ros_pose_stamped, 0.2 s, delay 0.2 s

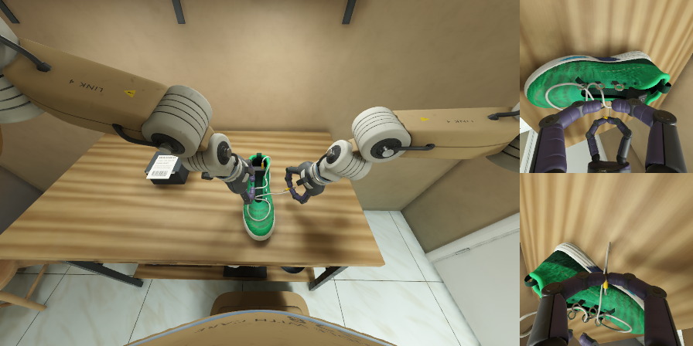R 439 -98 70, 35 34 -87, -80 -37 -46, 1, tips 0 -9 130, 0 8 131. L 419 18 115, 38 -31 -87, 92 4 39, 13, tips 0 15 130, 0 -14 131. Base. Head 0 48. Camera 105 -1 520, 67 0 -75, 0 -100 0
right_pose: {position: {x: 0.4391, y: -0.0975, z: 0.0702}, orientation: {x: -0.825, y: 0.506, z: -0.063, w: 0.243}}
right_gripper: {position: 0.0005}
right_thumb: {thumb_x: 0.0000, thumb_y: -0.0092, thumb_z: 0.1297}
right_index: {index_x: 0.0000, index_y: 0.0079, index_z: 0.1314}
left_pose: {position: {x: 0.4190, y: 0.0176, z: 0.1148}, orientation: {x: 0.693, y: 0.675, z: 0.030, w: 0.250}}
left_gripper: {position: 0.0129}
left_thumb: {thumb_x: 0.0000, thumb_y: 0.0150, thumb_z: 0.1301}
left_index: {index_x: 0.0000, index_y: -0.0145, index_z: 0.1306}
base: {forward: 0.0000, left: 0.0000, turn_left: 0.000}
head: {pan: -0.002, tilt: 0.837}

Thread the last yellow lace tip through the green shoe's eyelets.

right_pose: {position: {x: 0.4288, y: -0.0668, z: 0.0731}, orientation: {x: -0.711, y: 0.636, z: -0.024, w: 0.299}}
right_gripper: {position: 0.0000}
right_thumb: {thumb_x: 0.0000, thumb_y: -0.0060, thumb_z: 0.1276}
right_index: {index_x: 0.0000, index_y: 0.0014, index_z: 0.1278}
left_pose: {position: {x: 0.4164, y: -0.0112, z: 0.1038}, orientation: {x: 0.690, y: 0.682, z: 0.035, w: 0.240}}
left_gripper: {position: 0.0132}
left_thumb: {thumb_x: 0.0000, thumb_y: 0.0151, thumb_z: 0.1301}
left_index: {index_x: 0.0000, index_y: -0.0148, index_z: 0.1303}
head: {pan: -0.002, tilt: 0.835}
